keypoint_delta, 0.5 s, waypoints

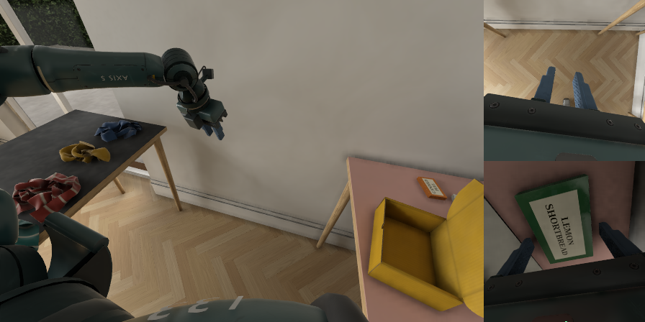R 709 588 -317, -4 99 -12, 91 -1 -42, 105. L -77 309 477, 21 92 35, 86 0 -52, 30. Base. Head 24 41. Camera 615, 0 66 76, 100 0 0

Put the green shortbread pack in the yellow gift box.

R500510500527499489473501511 L500499500500501500500501500 B500500500
